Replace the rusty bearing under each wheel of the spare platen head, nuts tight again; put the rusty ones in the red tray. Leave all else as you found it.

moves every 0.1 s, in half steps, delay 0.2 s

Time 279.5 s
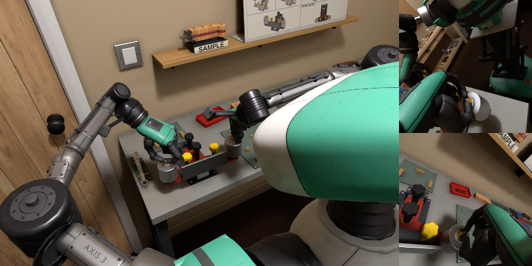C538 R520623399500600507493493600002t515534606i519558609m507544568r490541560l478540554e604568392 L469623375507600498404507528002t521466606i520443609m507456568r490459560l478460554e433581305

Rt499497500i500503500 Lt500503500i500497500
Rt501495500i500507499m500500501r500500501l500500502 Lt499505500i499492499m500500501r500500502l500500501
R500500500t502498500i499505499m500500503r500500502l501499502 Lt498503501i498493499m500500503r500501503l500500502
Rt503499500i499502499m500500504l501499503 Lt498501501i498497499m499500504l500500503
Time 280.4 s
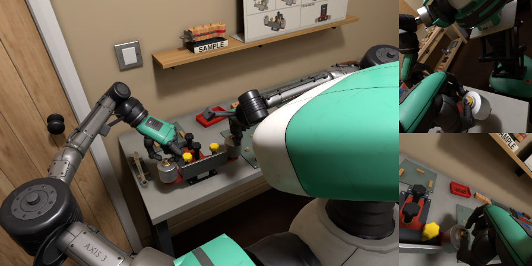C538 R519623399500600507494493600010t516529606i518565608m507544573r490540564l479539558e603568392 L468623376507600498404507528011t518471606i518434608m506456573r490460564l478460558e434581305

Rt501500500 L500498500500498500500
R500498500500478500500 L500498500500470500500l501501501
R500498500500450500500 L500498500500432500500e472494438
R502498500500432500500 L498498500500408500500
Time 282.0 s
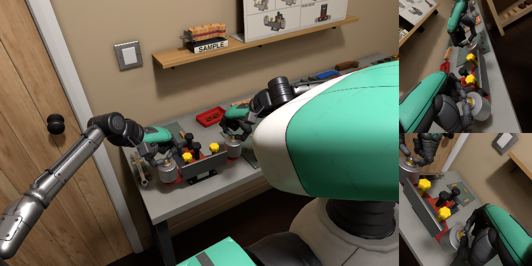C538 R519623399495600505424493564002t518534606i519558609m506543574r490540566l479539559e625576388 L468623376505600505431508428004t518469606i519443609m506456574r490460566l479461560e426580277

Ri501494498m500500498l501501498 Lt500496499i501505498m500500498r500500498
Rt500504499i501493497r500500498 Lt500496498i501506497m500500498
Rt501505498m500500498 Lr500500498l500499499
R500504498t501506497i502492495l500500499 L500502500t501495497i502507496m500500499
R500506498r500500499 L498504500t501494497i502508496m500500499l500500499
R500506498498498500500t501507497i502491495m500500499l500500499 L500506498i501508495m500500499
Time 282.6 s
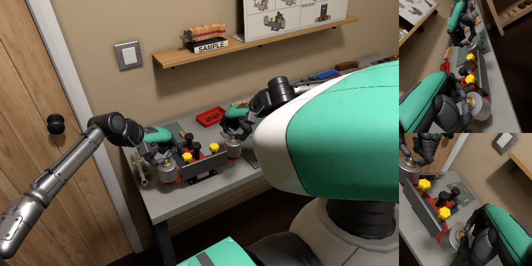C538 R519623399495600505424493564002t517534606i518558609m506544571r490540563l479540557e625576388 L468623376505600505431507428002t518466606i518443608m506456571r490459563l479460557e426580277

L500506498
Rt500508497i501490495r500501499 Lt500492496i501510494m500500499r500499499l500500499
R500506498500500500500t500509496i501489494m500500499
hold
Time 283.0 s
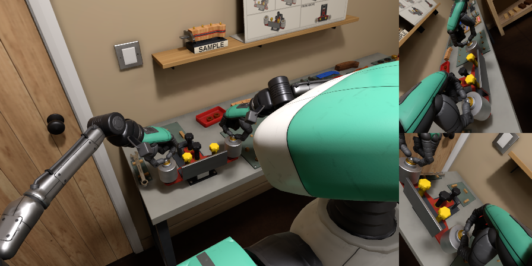C538 R519623400495600504423493564002t518534606i519558608m506544570r490540562l479540556e625576388 L468623376505600506431508428002t518466606i518442608m506456570r490459562l479461556e426580276

Rt501510495i502488493r500500499l500500499 Lt501491495i502511493m500500499
R500506498500512500500 L500504500498514500500e501496510
R500506498500528500500t502511494i503487492m500500499 L500504500500536500500t502489495i503513493m500500499r500500499
R502506498500544500500 L500506500500562502500
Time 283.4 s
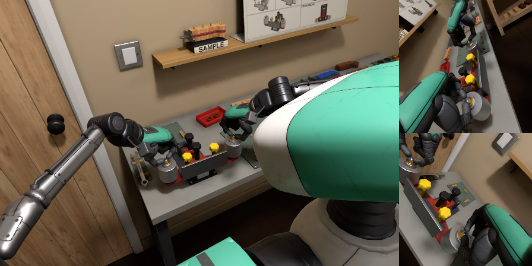C538 R519623399495600505426493566002t517534606i518558608m506544569r490541561l478540555e625576388 L468623376505600505428507431002t518466606i518442608m506456569r490459562l478460556e426579277

R502506498498560500500t503512494i503486492e452474512 L502506500500582502500t500488494i503514492m500500499l500499499
R502506498498568500500 L502506498500592500500e519504585
R501504496500572500500t503513493i503484490m500500499r500501499l500501499 L503506496500596500500t499487492i503515490r499500499
R501506496500564498500 L501506496500584500500
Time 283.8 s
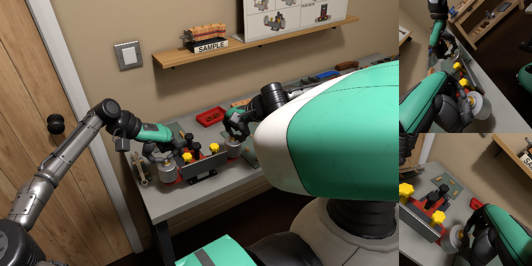C538 R519623399497600506457493590002t515534606i518558609m506544568r490541561l478540555e615571390 L468623376507600502403507477002t519466606i518442609m506456568r490459561l478460555e428581291

R499506496500550498500t504515492i503483490 L500504498500566500500t500486492i503516490m500500499l501500499
R498506498500530500500 L500504498500542500500
Rr500500499 Lr500500499
R500504498500504498500t503507497i501492496 L498502498t500494497i501507496l500500501
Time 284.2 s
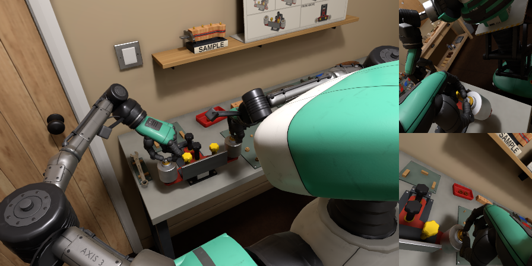C538 R519623399500600507490493599002t514534606i519558609m506544567r490542560l478541554e605569392 L469623376507600499403507523001t519466606i519442608m506456567r490459560l478459554e433582303

R498502498t501500500i501500500r500500501 L498500498498504500500t500500499i501500500m500500501r500500501e503492504
R498502498498502500500t500499500i501501500r500500501 Lt500501500i501499500r500500501
Rt500498500i501502500 Lt500502500i500498500
R498500500500500500500t499497500i500503500 Lt500503500i500497500
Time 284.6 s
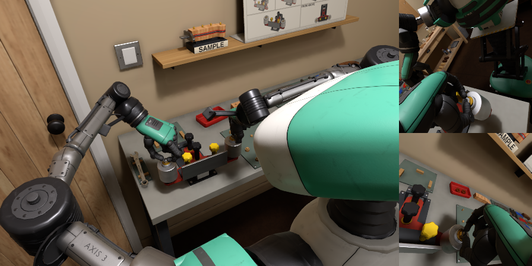C538 R520623399500600507493493600002t514534606i519558608m506544567r490542560l478541554e603568392 L469623376507600498404507528002t519466606i519442608m506456567r490459560l478460555e434581305

R498500500t499495500i500505500 Lt500505500i500496500
Rt502497500i499506500m500500503r500500502l500499502 Lt499503500i499495500m500500503r500500502l500500501
Ri499504500m500500505l501499504 L502500500500498500500m500500505r500501503l501501503
R500498500500472500500t503500501i498501500m500500505 L500500500500466500500i498498500r500502503
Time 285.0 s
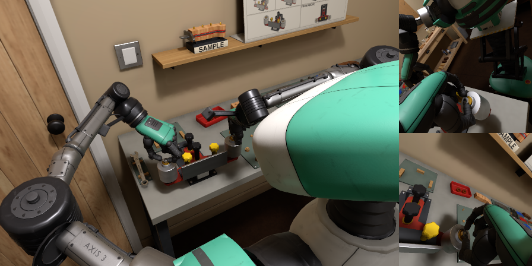C538 R519623399500600507494493600008t513530606i519563608m506544567r490542560l478541554e603569392 L468623375507600498404508528008t519470606i520438608m506456568r490459561l478460555e434581305

R500498500500430500500t502500500m500500504r499500502l501499502e574514490 L498500500500422500500m500500503r500501503l501501503
R500498500500406500500l500500502 L496498497500394500500e462492394
R500498500502400500500t501500500r500500502 L499498496500386500500
R502498500502402500500l500500501 L498496498500390498500m500500501r500500501
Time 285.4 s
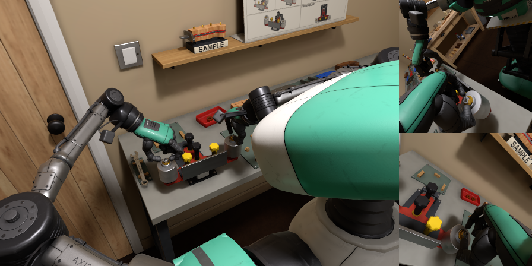C538 R519623399498600506462494592010t517529606i517565608m506543573r490542563l479539558e610570391 L468624376507600500401507492010t518471606i517435608m506456573r490460565l479461559e430581298

R500500502500408500500r500499501 L498500498500396498500
R497498504500414500500r500499501 L500498498502402498500e499482431
R497498504500420502500 L500498498502408500500
R500498502500424502500r500499501 L500498498500414498500
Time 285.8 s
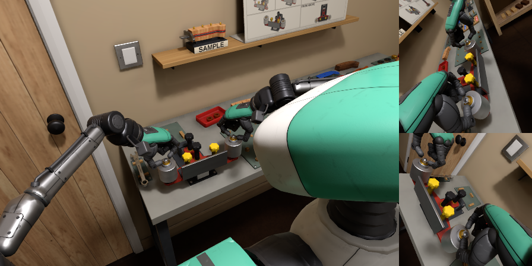C538 R519623399495600503411494546010t517529606i517565608m506543574r490541565l479539560e627577388 L467624375504600504436506423010t518471606i517435608m506457574r490460566l479461559e426579277

R500500502498426500500 L502498498500414498500
R498500502498424500500 L500500498500414500500
R498500500500430500500t500503500i501496500 L498500500500420500500t500497501i501504500e506484533
R498500500500456502500t500505500i501494500 L498498502500450500500t500495501i501506500
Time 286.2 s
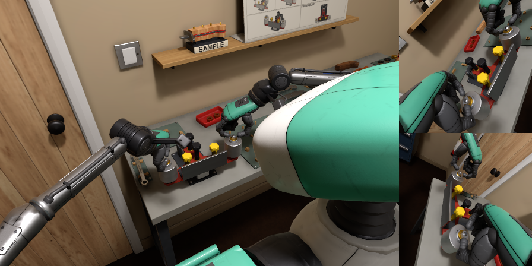C538 R518623399494600499401494485010t517529606i517565608m506543574r490540566l479539560e626583389 L467623375500600507503507400010t518471606i517435608m506457574r490460566l479461559e427574272

hold
Ri500494500 Li500506500
Ri500494500 Lt499503499i500506499
Rt500496500i500494500 Li501506499
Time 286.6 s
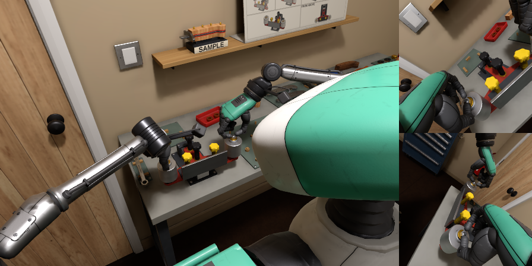C538 R518623399493600497406493466003t517533607i518559608m506543574r490540566l479539560e622585391 L467623375499600507524507403003t518467607i518441608m506456574r490460566l479461559e427573275

Rt500499499i500498498 Lt500498498i501504497
Rt502511494i503489492m500500499r500500498l500500499 Lm500500499r500499499l500500499
Rt503522487i505481484m500500497r500500497l501500497 Lt501495499i501504498m500500498r500499498
Rt504527482i504476479r500500497 Li501505498l500500498
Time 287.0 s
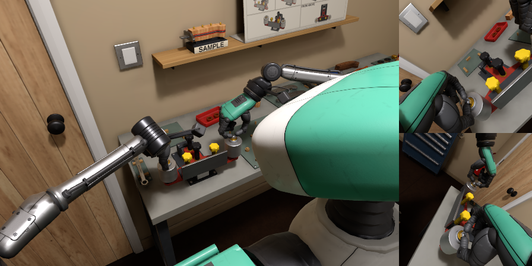C538 R517623399493600497406493466003t517532606i519556608m506543574r490540566l479539560e622585391 L467623375499600507524507403002t517468606i519444608m506456574r490460566l479461559e427573275

Rm500500497r500500497l501501497 L502500498t501496498i501506497m500500498r500500498
Rt505527481i505474478m500500497r500500497 Lt501496498i501507496m500500498
Rm500500497r500500497l500500498 Lt500495497l501499499
R500504502m500500497r500500497l500500498 L502504498i501508495
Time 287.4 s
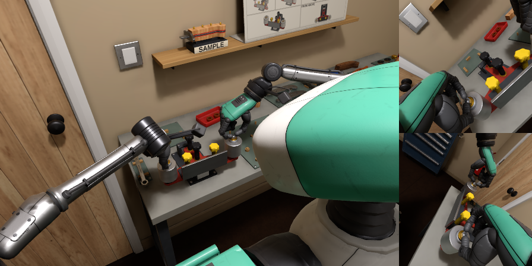C538 R518623399494600497406493466001t516534607i519557609m506543570r490540562l479540556e623585391 L467623375499600507524507403001t518466606i519443608m506456572r490460563l478461557e427573275

R500506502 L502506498t501494497i502509495m500500499r500499499
Rm500500497r500501497l500501498 Ll500500499
R500506502500500498500 Lt501493496i502510494m500500499
L502506500
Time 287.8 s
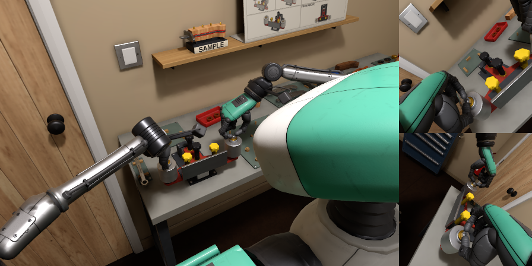C538 R518623399493600497406493466001t516534607i519557609m506543566r490540558l479540553e623585391 L467623375499600507524507403001t518466606i519443608m506456570r490459562l479460556e427573275

Rt506526480m500501498r500501499l500501498 Lt500491495i501511493m500500499r500500499
R500506502500504500500 L502506500500504500500
R500506502500518500500 L500506500500522500500t502490495i503513493m500500499l500500499
R500506502500534500500m500501499r499502499 L500506502498544500500
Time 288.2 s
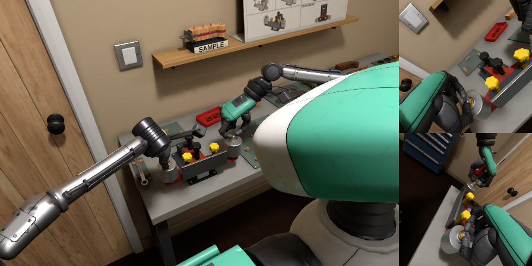C538 R518623399494600498406494466002t516534607i519557609m506544564r490541557l478541551e622585391 L467623375499600507524507403001t517466606i518443608m506456569r490459562l479460556e427573275

R502506502500550500500 L502506502498566500500t501489494i503514492r500500499
R502506502500562500500 L502506502500582500500
R502506502500568502500 L504506501502588500500t499488493i503515491m500500499
R502506500500566502500 L504506501502588500500e498516518
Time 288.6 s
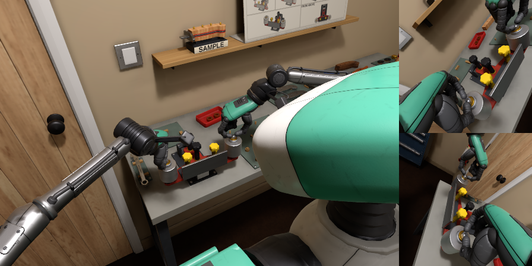C538 R518623399494600500400494499002t514535607i519557609m506545563r490543556l478542551e627583388 L467623375502600506480506402002t519466606i518442608m507456568r490459561l478460555e426577271

R502506500500558500500 L504506501500576500500t500486492i504516490r500499499l501499499
R504506499498546500500 L504504499500558500500
R504506499500528500500t511526480i506473478 L504504497502534500500i503516489m500500499
R504506499500512500500t511522485i504477483 L504504497500516500500t500489494i503514492
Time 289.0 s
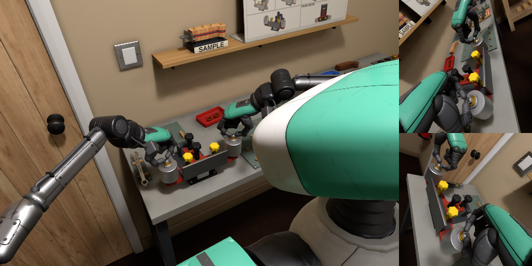C538 R518623399494600503408493539002t511535607i519558609m506545563r490543556l478542551e628580387 L467623376505600505433507426000t518465606i518443608m507456568r490458560l479459554e426580276

R504504499t505509495i501490495 L503502494t500496498i501506497
R504502499498504500500t500499500i500501500 L503500494t499500500i499500500m500500501
Lt500502500i500499500
Rt500497500i500502500 Lt500503501i500498500
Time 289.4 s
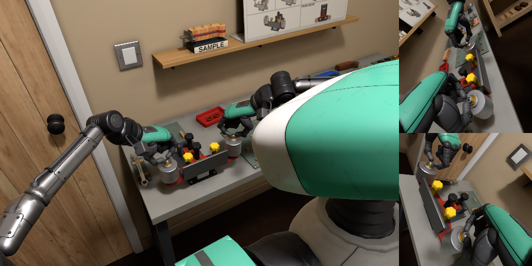C538 R518623399494600503410493544002t511535607i519558609m506545563r490543556l478542551e628579387 L467623376506600505428507431000t518465606i518443608m507456567r490458560l479459554e426580278

Rt500497500i500502500 Lt500504500i500497499
R500500500t501495500i500505499m500500501r500499501l500500501 Lt500506501i499494499r500500501l500501501
Rt503495500i499506498m500499505r500498504l500499504 Lt499503500i499494500m500500503r500501503l500501502
Rt505497500i499504499m500498507r500499503l501497504 Lm500500505r500501504l500502503
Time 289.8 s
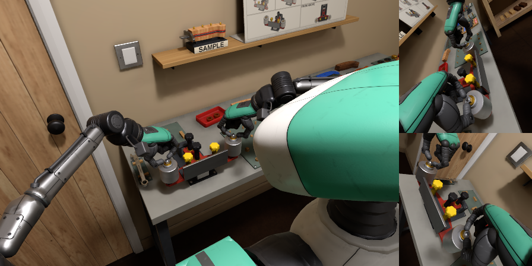C538 R519623399494600503411494544007t511532606i519562609m506545563r490543556l478542551e628579387 L468623375505600505428507431007t518469606i518439608m507456568r490458560l479459554e426580277

Ri499501500m500498508r500499506l500499504 Li500499500m500500505r500502503
R498498500t503500500m500500506l500500502 L498500502r500500502l500501502
Rm500500504r500500504l501500502 Lr500500502l500500502
Rr500500502l501500502 Lm500500501
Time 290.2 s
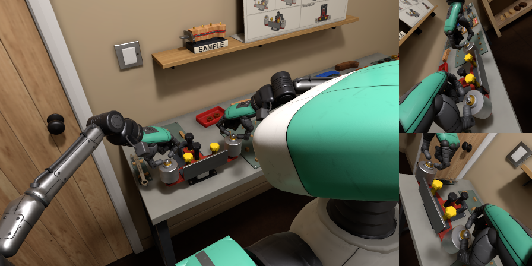C538 R518623399494600503411494545011t516529606i518566608m506543572r490541562l478540556e628579388 L468623376505600505428507431010t517470606i518435608m507457573r490460564l479461557e426580277

Rm500500501r500500502
Rl500500502 Ll500500501
R500500500500492500500t501500500r500500501 L503500496500484500500
R499500506500476500500r500499501e500502500 L505502493500452500500e501486466
R501500508500462500500l501500501 L508502489500426500500
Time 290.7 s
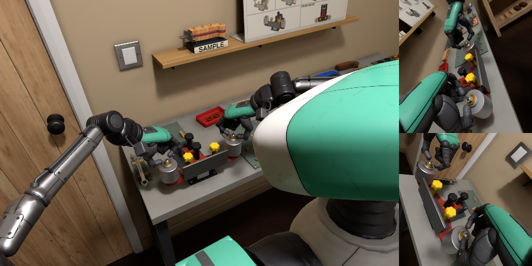C538 R518623399494600503410494544011t517529606i518565608m506543574r490541565l478540558e628580388 L467623376505600505429507430009t517470606i518435608m507457574r490460565l478461559e426580277

R501498504502456500500 L507500491500416500500
R500498500500456500500 L504498497500412500500
R498500500500456500500 L500500500500410500500
R498500502500458500500 L500500500500414500500t500498500i500502500
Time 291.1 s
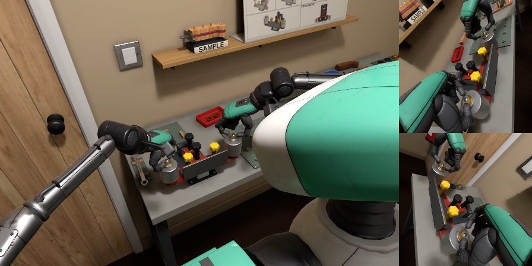C538 R518623400494600502403494522011t518529606i518565608m506543574r490540566l479540559e629581387 L468624374502600506467507406009t517470606i518435608m507457574r490460565l478461560e426577270

R500500502500472500500 L500498500500442500500t500495500i500505500e508472529
R500500500500488500500 L500496500500476500500
Li501505500
Li501505500
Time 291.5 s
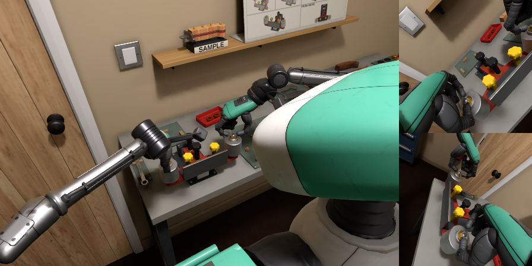C538 R518623401493600499400493493011t518529606i518565608m506543574r490540566l479540559e626584389 L468623374498600507524507403005t517467606i518438608m507457574r490460565l478461560e427572275

Lt500499500i501505500
L500502500t500498500i500500499
Lt500498498i500505497
Lm500500499r500500499l501499499
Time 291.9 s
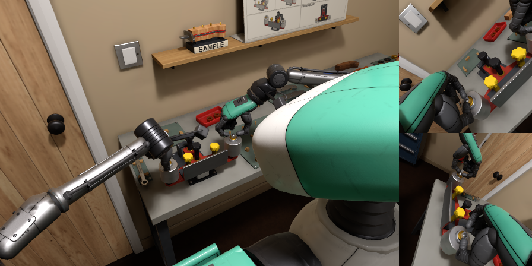C538 R518623400494600499400493493011t518529606i518565608m506543574r490540566l479540559e626583389 L468623374498600507525507403001t517466606i519442609m507457574r490460565l478461560e427572275

Lt501498498i501505498m500500498l501499498
Lt501497499i501505498r500500498
L500504498t501496498i501506498m500500498
L500506498t501495498r499500498l500500499
Li501507497m500500498l500500499
Lt501494497l500500499
hold
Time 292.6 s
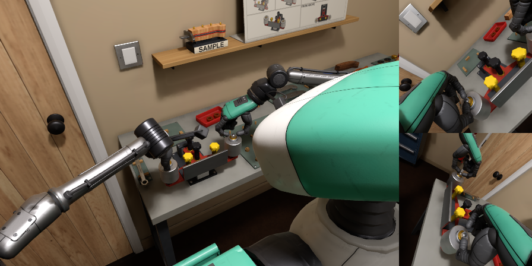C538 R518623400493600499400493493011t518529606i518565608m506543574r490540566l479540559e626583389 L468623374498600507524507403001t517466606i518442608m507456571r490460563l479460557e427572275

Lt501492497i502509496r500499499l500500499
L500506498500502500500
L500506498500518500500t501491496i502510495m500500499
L500506500498540500500
L502508500498562500500t500490495i501511494r500500499
L502508500500580500500
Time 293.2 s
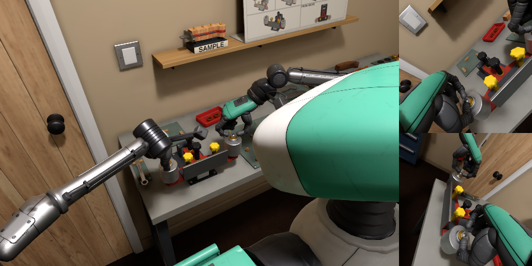C538 R518623400493600499400493493011t518529606i518565608m506543574r490540566l479540559e626583389 L468623374499600507520507402001t518466606i519442608m507456570r490459562l478460556e427573274

L502508500502586500500t500489494i503513494m500500499l501500499
L504506501502586500500e498514514
L504506499500576500500t500488494i501514492
L500504500502562500500
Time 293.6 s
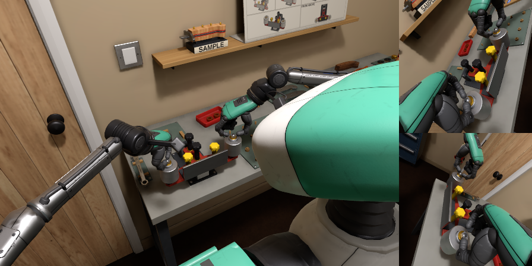C538 R518623400494600499400494493011t518529606i518565608m506543574r490540566l479540559e626583389 L468624375503600506461507408001t518465605i523442609m507456569r490459561l479460555e426578272

L497502504502542498500t502487494i495511493m500500499r500499499
Lt503487494l500499499
L495500507502504500500t503489495i497509494
R499502504500502500500 L488498513502500502500t502497499i500502497m500500503r500500502l500500502
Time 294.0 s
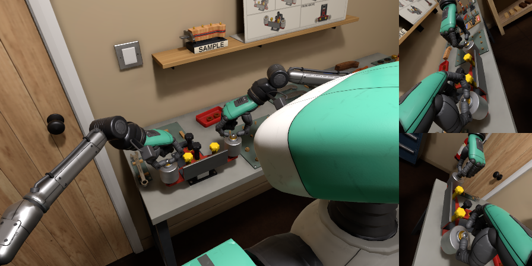C538 R518623400493600500400493493011t518529606i518565608m506543574r490540566l479540559e626583389 L470624373506600504429507430000t516463605i522445608m507456568r490459560l479460555e426580276

Lt501505500i498493499m499500506r500502504l500500503
R497502504 L490496511500500500500t499508502i496490500m499500506
Lt499508502i497491500r500501503l500500502
L498500502t500504501i499495501r500500502
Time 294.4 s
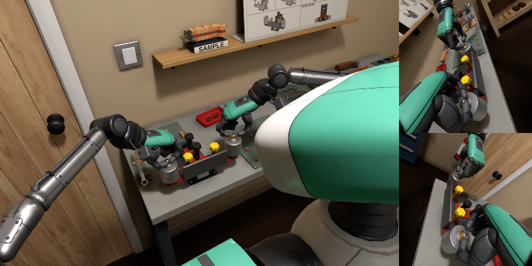C538 R518623400493600500400493494011t518529606i518565608m506543574r490540566l479540559e627583389 L469624374505600505428507431002t518466606i519440607m506457572r490460563l478460557e426580276

Lt500501499i499499500r500500502
Li500501500l500501501
hold
R502498498 L502498498
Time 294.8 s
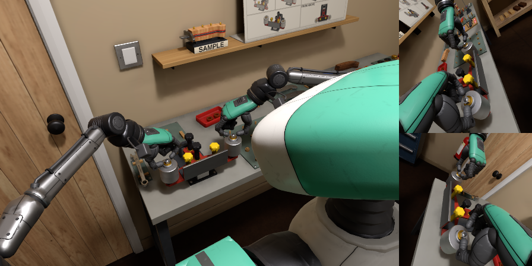C538 R518623400493600500400493494011t518529606i518565608m506543574r490540566l479540559e626583389 L469624375505600504428507431011t517471607i517434608m506457574r490460566l478460558e426580277

R503498496 Ll501500501
hold
hold
hold
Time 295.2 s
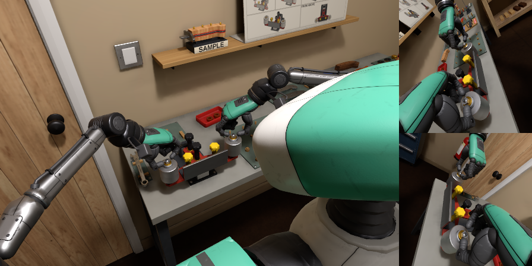C538 R518623400493600500400493494011t518529606i518565608m506543574r490540566l479540559e627583389 L469624374505600505428507431011t517471606i518435608m506457574r490460566l478461559e426579276

R502500500500536500500
R502502500500574500500 L500498500
R502500498500590500500
R503498496500592502500e484470502
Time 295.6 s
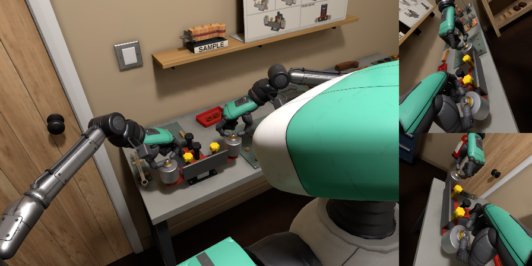C538 R518623400494600500400494504011t518529606i518565608m506543574r490540566l479540559e628583388 L469624374505600505428507431011t517471606i518435608m506457574r490460566l479461560e426579276

R500498498500594502500
R500500500500590500500 L500500500500498500500t500498500i500502500
R500500500502560500500 Lt500495500i500505500
hold
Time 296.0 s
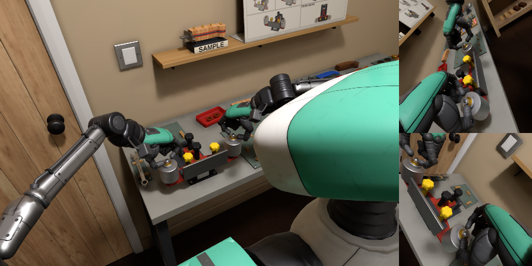C538 R519623400495600504424494565011t518529606i518565608m506543574r490540566l479540559e625577388 L469623374505600505428507431011t517471606i518435608m506457574r490460566l479461560e426579276

L500500500i501505500
Lt500498500i501505500
Li501505500
Lt500498500i499500500
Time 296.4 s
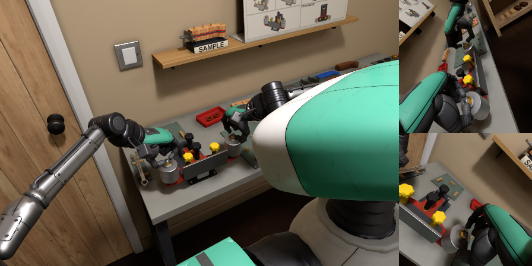C538 R519623400496600506444493583011t518529606i518565608m506543574r490540566l479540559e620575390 L469623374505600505429507430004t517467606i518439608m506457574r490460566l479461560e426579276

Lt500501500i500501499
Lt501498498i501505497m500500499r500499499l500500499
Li501505498r500499498
Lt500498499i501506498m500500498l500500498
L500502498t500497499r500500498
L500504498t500496498i501506497m500500498
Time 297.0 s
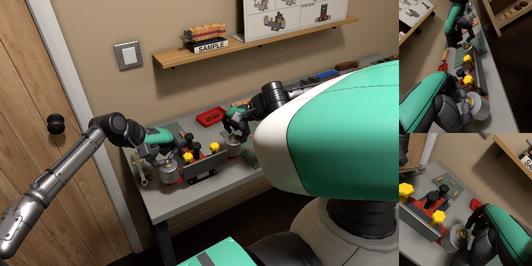C538 R519623400496600506444493582011t518529606i518565608m506543574r490540566l479540559e620575390 L469623374505600505429507430001t518466606i519442608m506457572r490459564l479460558e426579276

Lt500495498l500500499
Li501507496r500500499
Lt500494497m500500499l500500499
Lt500493497i501508496r500499499
L498504498
Lt501492496i502509495m500500499r500500499l501500499
R498500500
Lt501491495i502511494r500500499
R498500502
Lt501490495i502512494m500500499
hold
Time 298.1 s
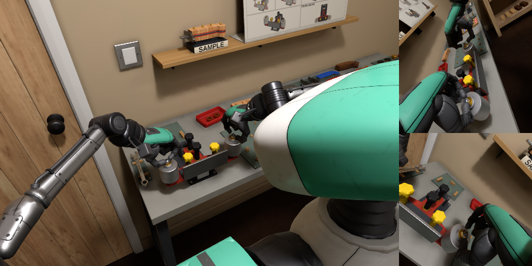C538 R519623400496600506444493582011t518529606i518565608m506543574r490540566l479540559e619575390 L469623374505600505429507430001t518466606i518442608m506457569r490459562l479460556e426579276

Lt501488494i502513493r500500499l500499499
L498504498500510500500
L500504498500530500500t502487493i503514492m500500499
L500504500500552500500
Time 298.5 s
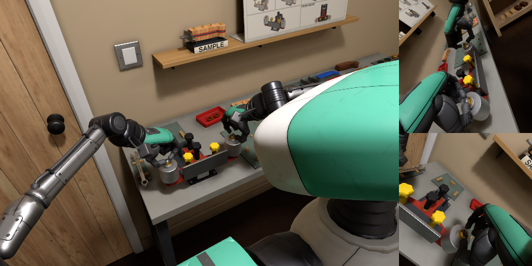C538 R519623400496600506444493582011t518529606i518565608m506543574r490540566l479540559e619575390 L469623374505600505428507431001t518466606i518442608m506457568r490459561l479460555e426579276

L500506500500574500500t501486493i503515491r499499499e508504560
Re498492498 L502506498500588500500
L502506498500592500500t498485491i503517489m500499499l500500499
L502506498500586500500
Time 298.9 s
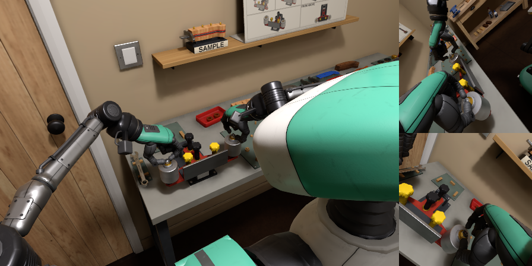C538 R519623400497600506444493582011t518529606i518565608m506543574r490540566l479540559e619575390 L469623375507600503406507466002t521466606i518441608m506457568r490459560l479459555e427580285

L502506500500570500500t498484491i503518488r500500499
L501502506500548500500t498484491i502518488
L501500506500522500500
R500502502498502500500 Lt498492496i502511494
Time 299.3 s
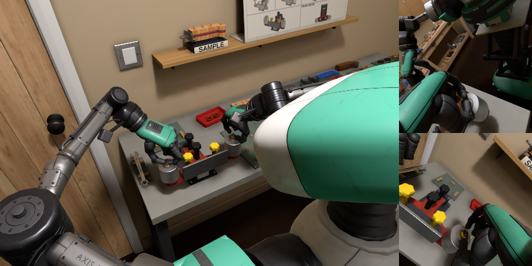C538 R519623400496600506444493582011t518529606i518565608m506543574r490540566l479540559e619574390 L470624373507600498403507524000t522462605i519443608m506456567r490459559l478459554e432582303

L499498508500502500500t499501500i501501500e504492503
R498500502500502500500 L497496508t498507502i500497500
Lt498508502i500496500
Lt499507503i500497500
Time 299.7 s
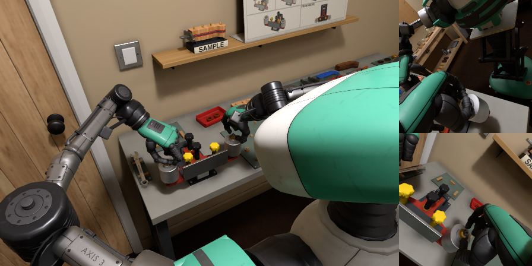C538 R519623400497600506445493583011t518529606i518565608m506543574r490540566l479540559e619574390 L470623374507600498404507528000t523460603i520444608m506456567r490459559l478459554e433581304

Lt500505502i500497500
Lt498509503i499494500m500500503r500500502l500500502
Lt496511504i498494500m500501505r500501505l500500503
Lt494511504m500501505
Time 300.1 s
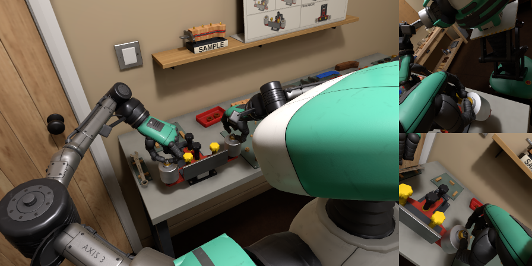C538 R519623400497600506445493583011t518529606i518565608m506543574r490540566l479540559e619574390 L470623374507600498404507528004t522466605i519439608m506456567r490459560l478459554e433581304

L498500500500496500500t496503501i499499500m500500504r500501503
L498498500500464500500t499497499r500500502l500500502
R502500498 L498498500500426500500t501496498m500500502r500500502
L496498497500406500500e468492407
